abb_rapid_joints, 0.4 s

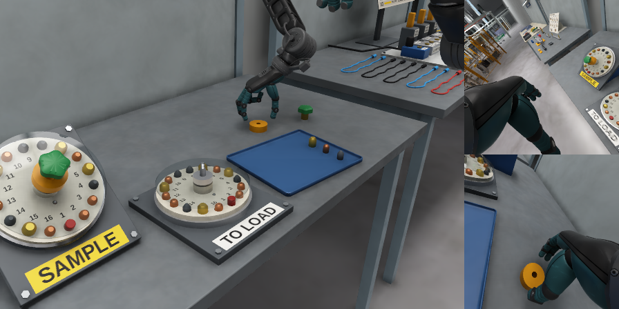R joints -37 59 -43 123 -31 -74 122, 159 -322 45, 0 0 -100, 74 -67 0, 65, tips 15 6 124, 23 87 125, 6 87 125, -10 40 66. L joints 27 -7 -20 122 -11 -115 15, 499 94 436, 0 0 -100, -100 0 0, 96, tips 15 12 123, 21 -106 124, 4 -106 125, -13 -107 122. Torso joints 561. Base. Camera 1038 378 507, -65 -60 -47, -68 73 1
T_ROB_R: MoveAbsJ [-36.9,59.0,-43.0,123.3,-31.0,-73.7,122.2], vmax, fine, tool0;
T_ROB_R: g_MoveTo 65.5;
T_ROB_R: Set_thumb [14.9,6.3,124.2];
T_ROB_R: Set_index [23.4,86.7,125.3];
T_ROB_R: Set_middle [6.4,86.9,125.1];
T_ROB_R: Set_ring [-9.9,40.2,65.7];
T_ROB_L: MoveAbsJ [27.2,-7.0,-20.4,122.2,-10.9,-114.9,14.6], vmax, fine, tool0;
T_ROB_L: g_MoveTo 96.0;
T_ROB_L: Set_thumb [15.1,12.0,123.1];
T_ROB_L: Set_index [21.1,-105.7,124.2];
T_ROB_L: Set_middle [4.0,-106.2,125.3];
T_ROB_L: Set_ring [-12.5,-106.9,121.5];
Set_torso [561.1];
Set_base [0.0,0.0,0.0];

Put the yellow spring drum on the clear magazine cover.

T_ROB_R: MoveAbsJ [-35.9,56.8,-43.7,120.0,-32.0,-72.2,122.1], vmax, fine, tool0;
T_ROB_R: g_MoveTo 66.1;
T_ROB_R: Set_thumb [14.9,5.9,124.2];
T_ROB_R: Set_index [23.4,86.9,125.3];
T_ROB_R: Set_middle [6.4,87.5,125.1];
T_ROB_R: Set_ring [-9.9,40.2,65.8];
Set_base [-0.1,0.0,0.0];
